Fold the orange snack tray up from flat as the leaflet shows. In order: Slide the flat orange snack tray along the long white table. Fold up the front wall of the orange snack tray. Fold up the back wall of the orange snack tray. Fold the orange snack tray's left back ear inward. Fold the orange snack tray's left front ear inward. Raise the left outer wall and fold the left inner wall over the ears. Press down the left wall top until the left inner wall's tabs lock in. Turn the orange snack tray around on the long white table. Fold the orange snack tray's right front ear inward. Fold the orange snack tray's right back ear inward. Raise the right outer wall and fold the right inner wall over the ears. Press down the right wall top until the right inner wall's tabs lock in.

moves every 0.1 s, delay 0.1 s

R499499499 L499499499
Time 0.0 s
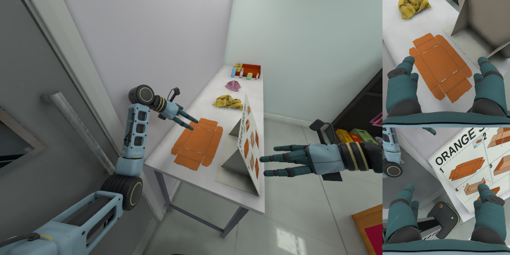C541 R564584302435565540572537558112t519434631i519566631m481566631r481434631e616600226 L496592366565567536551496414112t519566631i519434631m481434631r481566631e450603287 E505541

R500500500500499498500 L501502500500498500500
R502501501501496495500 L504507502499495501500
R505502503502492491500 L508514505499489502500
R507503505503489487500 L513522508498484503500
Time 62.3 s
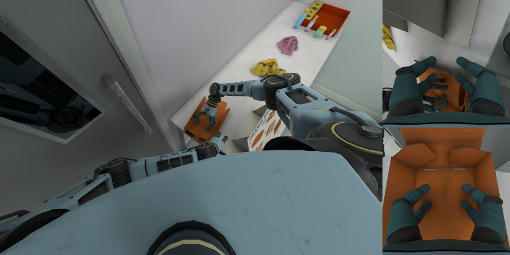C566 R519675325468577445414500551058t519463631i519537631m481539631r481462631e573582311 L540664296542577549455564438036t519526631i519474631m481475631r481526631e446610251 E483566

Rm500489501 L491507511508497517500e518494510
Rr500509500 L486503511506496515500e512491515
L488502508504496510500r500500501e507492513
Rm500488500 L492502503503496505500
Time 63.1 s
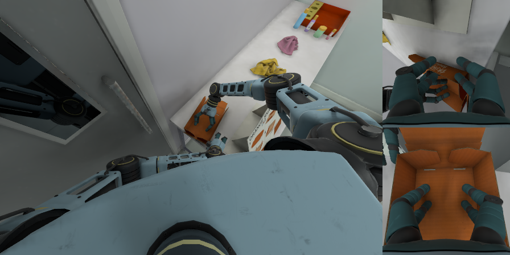C566 R518674325467577445414499551058t519463631i519537631m481539631r481462631e573582310 L536667295524575561452564440036t519526631i519474631m481475631r481526631e448610249 E483566

Rm500487500 L471500457502498487500
R500508494 L462498458499502488500
R500501494m500486500r500511500 L457495469497503491500e442497486
R500493495 L457494483495502494500e447491494
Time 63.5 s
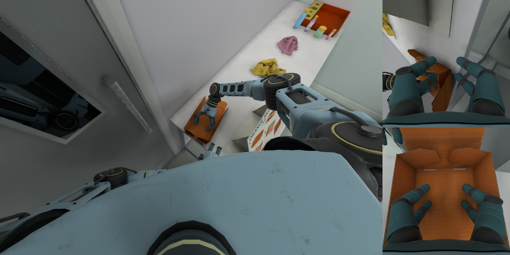C566 R519675325467577445414499551058t519463631i519537631m481539631r481462631e573582310 L527667282533570563463571440036t519526631i519474631m481475631r481526631e432613242 E483566

R504491503 L454492500494501498500e452485502
R509492514r500501500 L450491512493500502500e454480507
R510498517m500506500r500494500 L448490519494499504500e457477509
R507505512m500510500r500492500 L449491521494499505500
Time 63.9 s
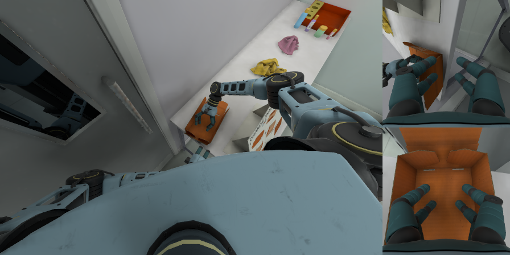C566 R520672326468576444413500550058t519463631i519537631m481526631r481471631e573581310 L512664281535574557463567436036t519526631i519474631m481475631r481526631e417607242 E483566

R503511506m500511500r500493500 L458492519495499504500
R501514502 L469494515496499504500
R500512499 L482496508
Rm500505500
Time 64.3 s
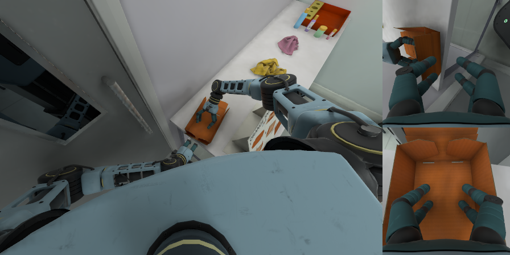C566 R521674329467576444413500550058t519463631i519537631m481532631r481464631e570583310 L500662287532578554461562432036t519526631i519474631m481475631r481526631e409602244 E483566

Rm500506501 L497500503
Rm500507501r500498501
Rm500508501
Rm500509501r500498501 L500501502
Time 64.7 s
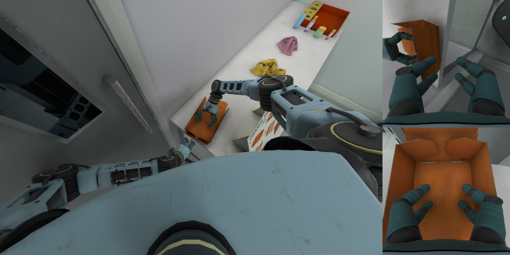C566 R521675330468576444413500550058t519463631i519537631m481533630r481464630e569584311 L498662289531579553461562432036t519526631i519474631m481475631r481526631e409601246 E483566

Rm500510501 L501501502
Rm500511502 L505500507
Rr500497502 L511498513
Rm500512502 L515495520
Rm500513502 L517493525
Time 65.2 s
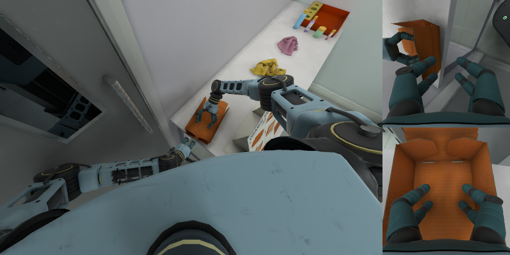C566 R522675330468577444413500550058t519463631i519537631m481533630r481464630e569584311 L500661291531579553461561432036t519526631i519474631m481475631r481526631e411602248 E483566

Rm500514502r500496502 L517493528
Rm500515502 L517493529499500500500
Rr500495501 L517495529e518496521
Rm500516501 L516497529499500501500
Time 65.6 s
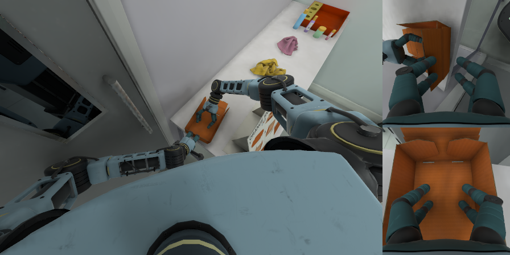C566 R522674330468577444413500550058t519463631i519537631m481533631r481465631e569583311 L505659299530579553461561431036t519526631i519474631m481475631r481526631e416602253 E483566

Rm500517501r500494501 L515500529497500502500
Rm500518501 L514503527495500503500
Rr500493501 L512507523492500504500
Rm500519500 L510509519489500506500
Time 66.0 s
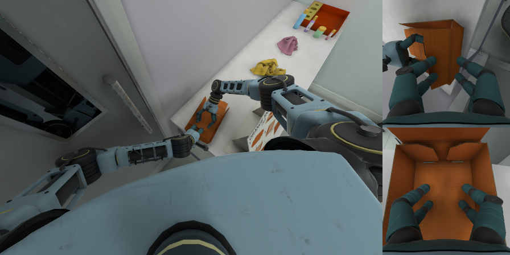C566 R521674330468577444413500550058t519463631i519537631m481533631r481465631e570583311 L510659307529582550459558429035t519526631i519475631m481475631r481526631e423600260 E483566

Rm500520500 L507509514489500506500
Rm500521500r500492501 L504508510491500505500
Rm500522500
Rr500491501 L501503504
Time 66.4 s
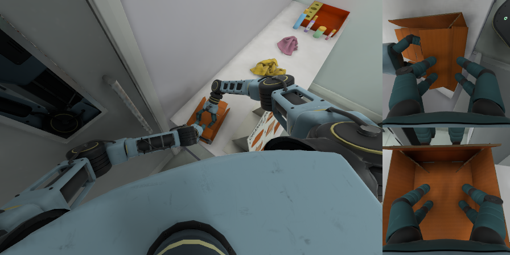C566 R521674330468576444413500550058t519463631i519537631m481533631r481465631e569583311 L512662310524588542456548424035t519526631i519474631m481475631r481526631e428599263 E483566

Rm500523499
Rm500524499 L500501502499500500500
Rr500490501 L500501502
Rm500524499
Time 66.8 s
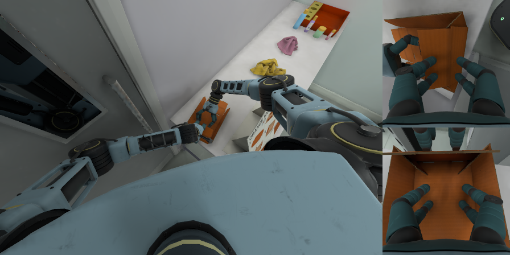C566 R521674330468577444413500550058t519463631i519537631m481536631r481465631e569583311 L512662311523589540456546423035t519526631i519474631m481475631r481526631e429599264 E483566

Rr500489501
Lt500497500i500503500m500503500r500496499
L498499498500500500500t500495500i500505500m500504500r500494499
Rm500523498r500488500 L495497492501500499500m500504500
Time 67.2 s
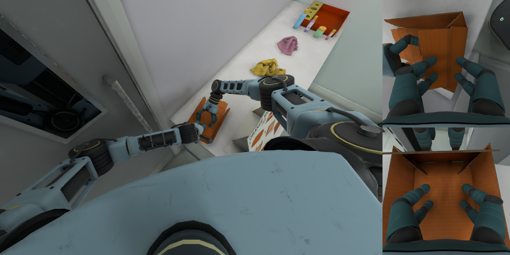C566 R521674330467577444414500550058t519463631i519537631m481537631r481465631e569583311 L512662310523589540456546423031t519524631i519476631m481477631r481523631e429599264 E483566

L491494484503500498500t500496500i500504500m500504500r500495500
Rr500488500 L488493478505500497500t500496500i500504500m500504500r500496500
Rm500516499 L486494474506500497500t500496500i500504500m500504500r500496500
Rm500511500r500488501 L486497472507500496500t500496500i500504500m500504500r500496500
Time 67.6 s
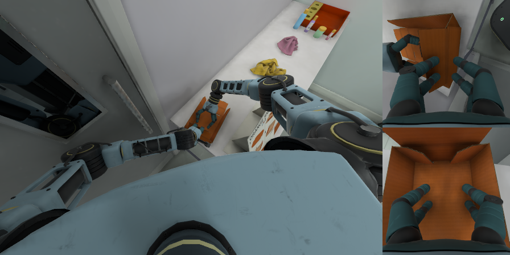C566 R521675330468576444414500550058t519463631i519537631m481547631r481463631e569584311 L509660304526586544457551425021t519519631i519481631m481481631r481518631e422600259 E483566

Rm500508500 L488499473508500496500t500496500i500504500m500504500r500496500e477504479
Rm500506500 L491499476508500495500t500496500i500504500m500504500r500496500e480504480
Rm500504501 L494494481507500496500t500496500i500504500m500504500r500496500e484502484
Rm500502501 L497486487506500496500t500496500i500504500m500504500r500496500e488501489
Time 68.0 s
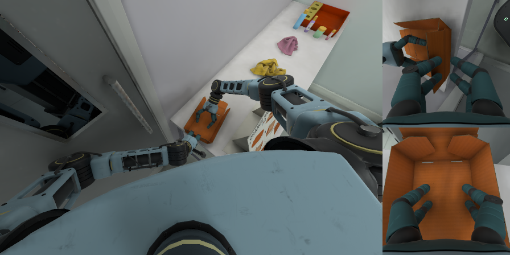C566 R521675330467577444414500551058t519463631i519537631m481546631r481463631e570584311 L505659296530580552460559430012t518514631i519486631m481486631r481514631e415601253 E483566

Rm500501501 L501482495t500496500i500504500m500504500r500496500e493498497
Rm500500501 L503481504501500500500t500496500i500504500m500504500r500496500
Rm500498501 L503486508t500496500i500499500m500498500r500496500
Rm500497501 L503491508t500496500r500496500
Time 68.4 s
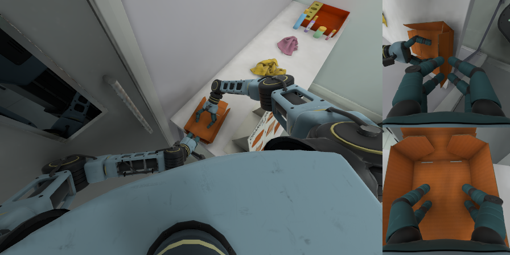C566 R521674330467577445414500551058t519463631i519537631m481545631r481462631e570583311 L505653295531578554461562432004t518509631i519489631m481489631r481509631e414600253 E483566

Rm500495501r500490501 Lt500496500r500501500
Rm500494501 Lt500499500i500502500m500502500r500499500
Rm500492500 L502500502t500493497i500514495m500514495r500489495
R504511497m500491500r500492500 Lt500498500i500504500m500504500r500496500
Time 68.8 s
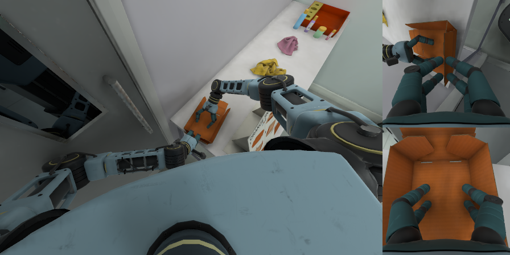C566 R521674330467577445414500551058t519463631i519537631m481544631r481461631e570583311 L506652296531579554461562432000t518506630i519490630m481489630r481507630e414600254 E483566

Rm500490500 Li500503501m500503501r500497501
Rm500489500r500493500 Li500502501m500502501
Rm500488500r500494501 Li500504500
Rm500487500r500495501 Li500505500m500505500
Rm500486500r500496501 Lt500496498i500506497m500505497r500494497
Rm500485500r500497501 L503501501t500495498m500505497r500493497
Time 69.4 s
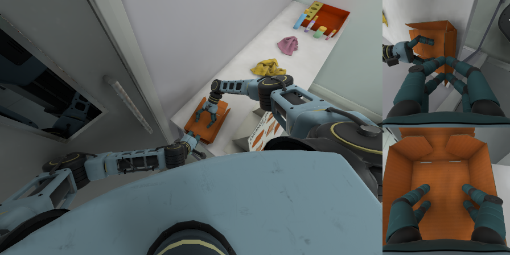C566 R521674330467576445414500551058t519463631i519537631m481543631r481460631e569584311 L506652296531579554461562432000t518505631i519493632m481492631r481505631e415600253 E483566

Rm500484500 Lm500505497
Rm500483500r500498501 Lm500505498
Rm500482499r500499501 Li500506498
Rm500481499
Rm500480499r500500501 Lt500497499i500505498r500495498
Rm500480499r500501501 Lm500505498
Rm500480499 L502502502499500500500
Rm500479499r500502502 L502505505497500501500
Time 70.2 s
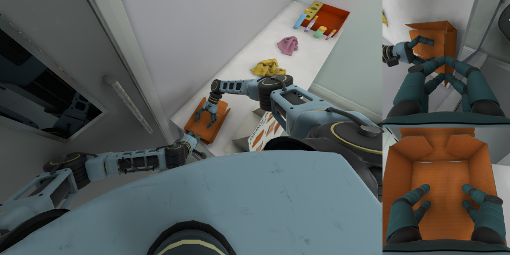C566 R521674330467576445414500550058t519463631i519537631m481540631r481460631e570584311 L506652296531579554461562432000t518505631i519492631m481492631r481504631e415600254 E483566

Rr500503502 L503508508495499503500
Rm500480499 L503510508494499504500
Rr500504501 L503511506493500504500
Rm500482498 L503513504492500504500r500496498
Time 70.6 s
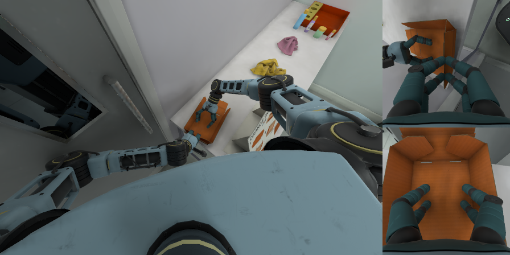C566 R521674330467577444414500550058t519463631i519537631m481536631r481460632e569583311 L506654297528582550460557429000t518505631i519492631m481492631r481504631e417600256 E483566

Rr500505500 L503516504493500504500t500498498i500504498m500504498
Rm500483498 L503519505
Rr500505500 L504520506
Rm500484499 L504521506500500500500m500502499r500497498
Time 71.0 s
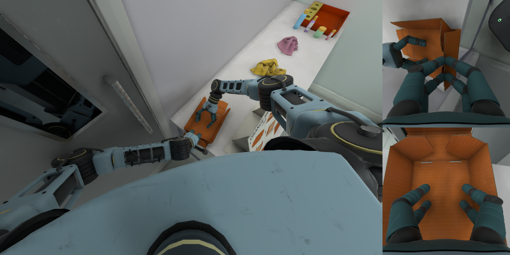C566 R521674330467577445414500550058t519463631i519537631m481535631r481460631e569584311 L507659298525586545458551425000t518505630i519492631m481493630r481503631e420600257 E483566

Rm500485499r500506501 L505521507503500499500r500498498
Rr500507501 L505521507505500497500m500501499r500499498
L505521508507500496500m500500499r500500499
Rm500486499 L504520507508500495500m500500499r500500499
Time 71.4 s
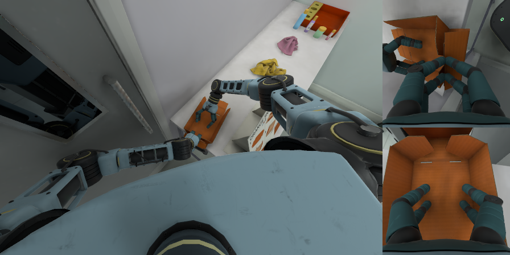C566 R521674330467577445414499550058t519463631i519537631m481535631r481461631e570583311 L508665300527584547459554427000t518505630i519492631m481492630r481504630e422603255 E483566

Rr500508500 L504520506509500495500t500495499i500508497m500505498r500495498e502507490
L503519505509500495500t500495498m500506497r500494497
Rm500486499r500509500 L504518505508500496500t500494498i500510496m500508497r500492497
L503516504507500497500t500494497i500511495m500509496r500491496
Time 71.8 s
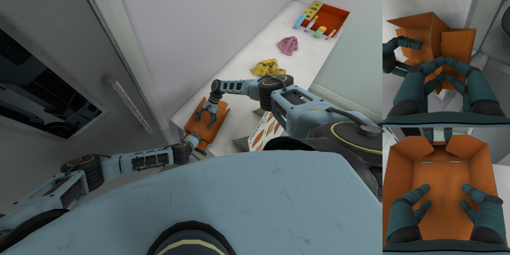C566 R521674330467577445414499550058t519463631i519537631m481536631r481461631e569584311 L509671302531577555462563433000t518504630i519492631m481492630r481504630e422605252 E483566

Rm500487499r500509500 L503513504505501497500t500493497i500512495m500511496r500490496
L502509503t500492497i500513494m500512495r500488495
Rr500510500 Lt500492496i500515493m500514494r500487494
Rm500487499 Lt500491496i500516493m500515494r500486493
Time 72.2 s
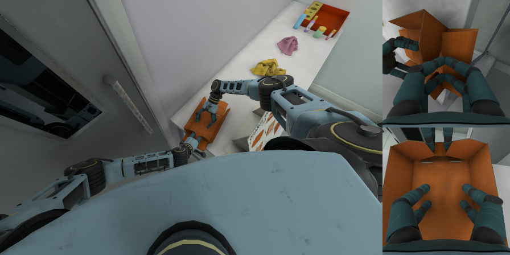C566 R521675330467577445414499550058t519463631i519537631m481536631r481461631e569584311 L509675303534573559464568436000t518503630i519492631m481492630r481503630e423607250 E483566

Lt500490495i500517492m500516493r500485492
Rr500510500 Lt500489495i500519491m500518492r500483491
Lt500488494i500520489m500519490r500482490
Rm500487499r500511500 Li500521489m500520490r500481490
Lt500487493i500522488m500521489r500480489
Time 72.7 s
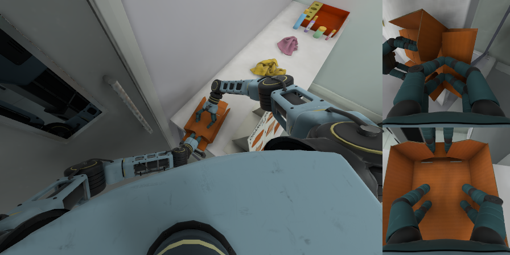C566 R521675330467577445414499550058t519463631i519537631m481537631r481462631e569584311 L509675303534573559464568436000t518503630i519493631m481493631r481503630e423607250 E483566

L501501502t500486492i500523487m500522487r500478487
L501501503t500485492i500524486m500523487r500477486
Rr500511500 Lt500484491i500525485m500524485r500476485
Li500526484m500526485r500476484
Rm500487500r500512500 Lt500483490i500527483m500527484r500475483
Li500528483m500528483r500474483
Lt500482489i500529481m500528482r500473481
L500501501t500481488i500530480m500529480r500472480
L499497500i500531479m500530480r500471479
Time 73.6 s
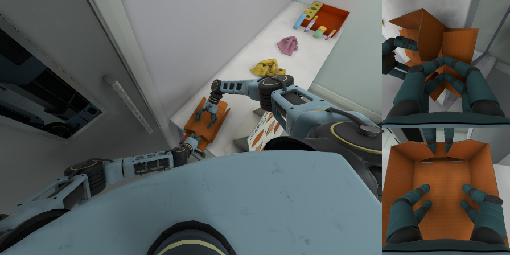C566 R521675330467577445414500550058t519463631i519537631m481537631r481463631e569584311 L509675304534573559464568437000t518503630i519493631m481493631r481503630e423606250 E483566

L498492498t500480488i500532478m500531479r500470478
L497486496t500479487i500533477m500532478r500469477
L497482494499500501500i500534476m500533477r500468476
L497479494498500501500t500478486i500535475m500534476r500467475
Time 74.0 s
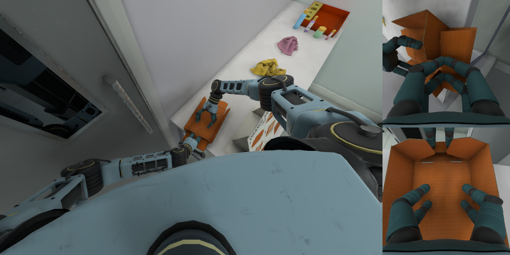C566 R521675330467576445414500550058t519463631i519537631m481537631r481462631e569584311 L508671302534573559464568436000t518503630i519493631m481493631r481503630e421606249 E483566

Rr500512499 L498478496497500502500
L499477498t500480486i500532476m500532477r500470476e493493507
L500477500t500486491i500524484m500524485r500477484e494493508
L500478500t500492495i500515491m500515491r500486491e494493506
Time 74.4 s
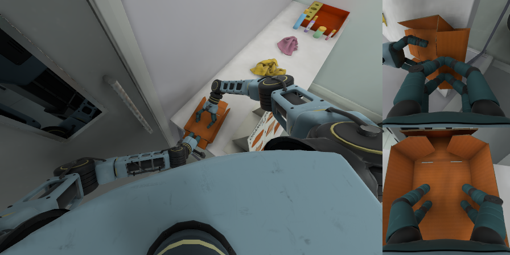C566 R521674330467576445414499550058t519463631i519537631m481537631r481463631e570584311 L507663300533575557463566435000t518503630i519493631m481493631r481503630e418604251 E483566

L499480499500500500500t500499499i500505497m500505497r500496497e493495503
L496483494502500499500t500501500i500502499m500501499r500499499e490497496
L493488487504500498500i500502499m500501499r500499499e486499488
Rr500513500 L491493484505500497500i500502499e485501484
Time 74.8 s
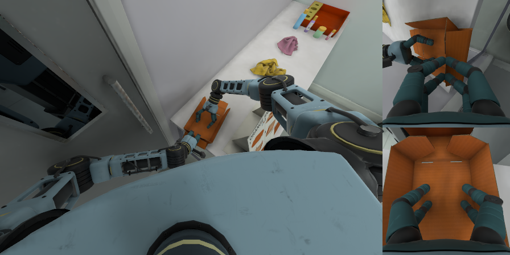C566 R521674330467576445414499551058t519463631i519537631m481537631r481463631e570584311 L506657298534574559463567436000t518505630i519492630m481491631r481504630e415602250 E483566

Rm500486499 L492497485
L495499491
L498500496501500499500
hold
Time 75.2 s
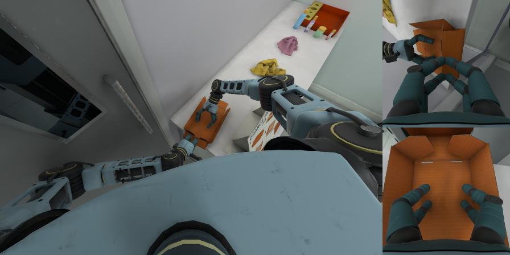C566 R521674330467577445414500550058t519463631i519537631m481537631r481462631e570583311 L504656294535571561465570438000t518506630i519492630m481491630r481505630e411602247 E483566

hold
hold
L500503502m500503499
L500505502t500503500i500499499m500499499r500502499
L500508502t500513501i500489501m500490501r500513501
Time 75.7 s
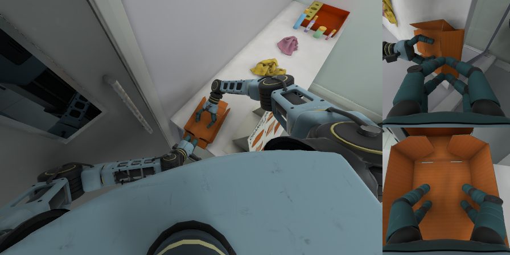C566 R521674330467577445414500550058t519463631i519537631m481537631r481462631e570583311 L504656294536571561465571439000t518506630i519492630m481491630r481505630e411602246 E483566

L500511501499499501500t500521501i500481501m500482501r500522501
Rr500514499 L499513501t500519501i500482501m500483501r500521501
L499515501498500501500i500488500r500514500
L499516501t500504500i500495500m500495500r500506500
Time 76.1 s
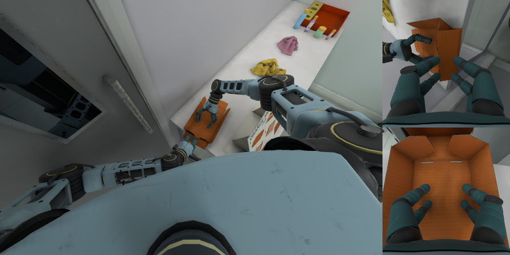C566 R521674330467577445414500550058t519463631i519537631m481537631r481462631e570583311 L503660294535571561465570438033t518525631i519476631m481476631r481524631e412603245 E483566

L500515501498500501500i500499500
L500513501t500499500
L501511502498500501500m500501500r500499500
L503508506498500501500
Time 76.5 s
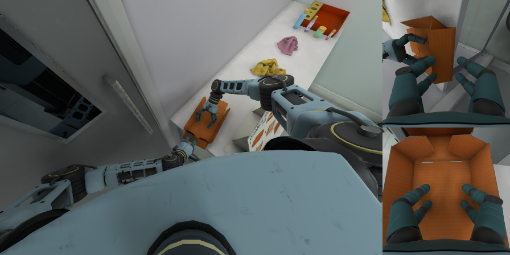C566 R521674330467577445414500550058t519463631i519537631m481537631r481463631e570583311 L503664294534572560464569437037t518527631i519473631m481473631r481527631e413604245 E483566

L506506511497500502500i500501500
L509502516496500502500t500499500r500499500
L511499520495500503500e514495521
L513497522494500504500
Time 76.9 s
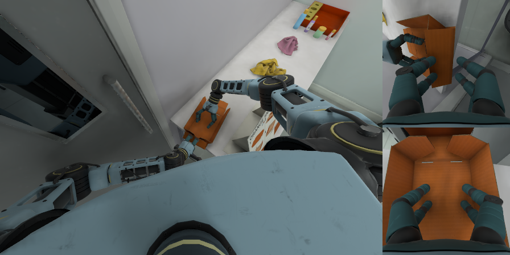C566 R521674330467577445414500550058t519463631i519537631m481537631r481463631e570583311 L504666297533575558463566435036t518526631i519474631m481474631r481526631e416604249 E483566

Rm500485499 L514496524493500504500
Rr500514499 L514498524492500504500
L513500524492500504500
L511504522491500505500
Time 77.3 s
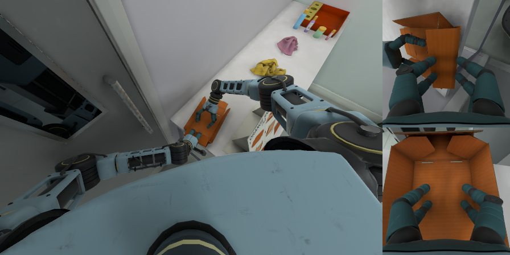C566 R521675330467577445414500550058t519463631i519537631m481537631r481463631e569584311 L509665304529581551460559430035t518525631i519474631m481474631r481525631e422602256 E483566

L509507519491500505500
L507509514492500505500
L505508509493500504500
Rr500515499 L503506505
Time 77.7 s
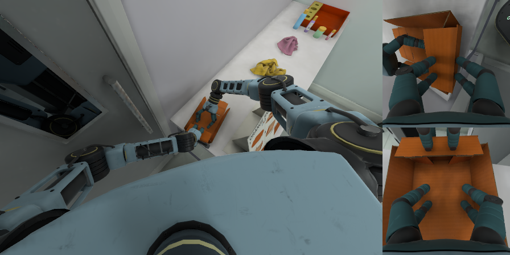C566 R521675330467576444414500550058t519463631i519537631m481537631r481463631e569584311 L511667308525586545458551425036t518526631i519473631m481473631r481526631e428601261 E483566

Li500503499
Lm500503499
Li500504499
Li500504499m500504499
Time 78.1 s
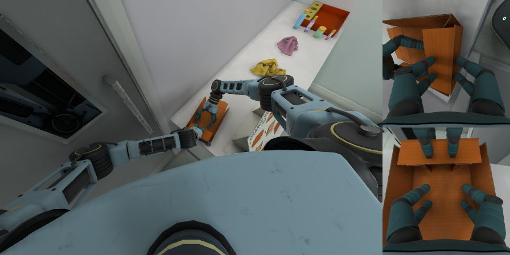C566 R521675330467576444414500550058t519463631i519537631m481537631r481463631e569584311 L511667309524587542457549424037t518526631i519473631m481473631r481526631e429600261 E483566

Li500505499m500504499
Lm500505500
L500500500501500500500
Rm500484499 L499497499502500499500i500505500m500505500
L498494497503500498500i500505500
L498492496504500498500i500501500
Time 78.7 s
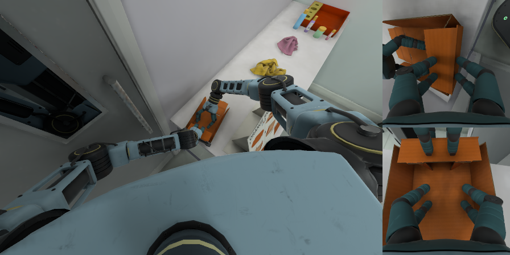C566 R521675330467576444414500550058t519463631i519537631m481537631r481463631e569584311 L511666308525586544457550425033t518526631i519477631m481476631r481526631e427601261 E483566

L498492496504500498500i500498500m500501500
L498494496503500498500m500498500
hold
hold
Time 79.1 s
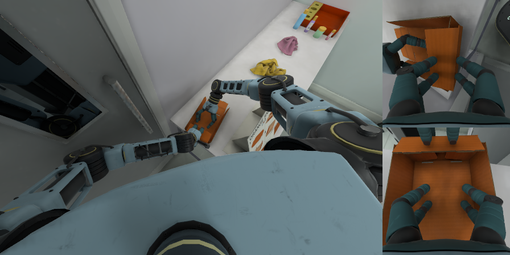C566 R521675330467576445414500550058t519463631i519537631m481537631r481463631e569584311 L510664307527584547459554427035t518526631i519475631m481476631r481526631e425601259 E483566

hold
L501501501m500499500
hold
hold
Rr500516499 L503503505498500501500
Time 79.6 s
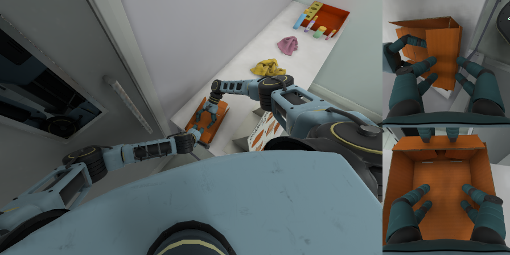C566 R521675330467576445414500550058t519463631i519537631m481537631r481463631e569584311 L510664307527584547459555427035t518526631i519475631m481475631r481526631e424601259 E483566

L505506509496500503500
L506508511494500504500
L506510510493500504500
L504511507491500504500e514495511
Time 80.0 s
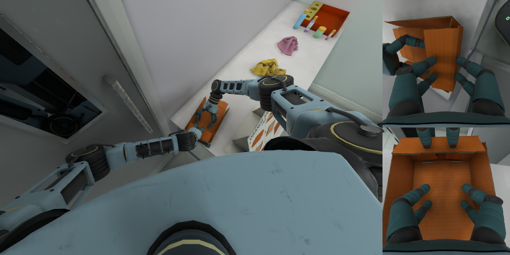C566 R521675330467576445414500550058t519463631i519537631m481537631r481463631e569584311 L511666309524587543457549424035t518526631i519474631m481474631r481526631e428601261 E483566

L502512503490500505500e513495511
Rm500483499 L500512500491500505500
L498512497492500505500m500502500
L498511497493500504500
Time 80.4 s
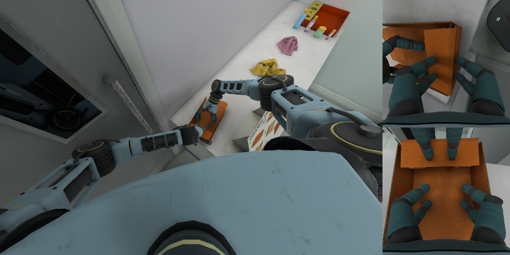C566 R521674330467576444414500550058t519463631i519537631m481537631r481463631e570583311 L511669309520591536455541421036t518526631i519474631m481473631r481526631e432599264 E483566

L498510497494500503500m500503500
L499509498i500503501
L499508499497500502500i500505500m500506499
Li500507500m500508499
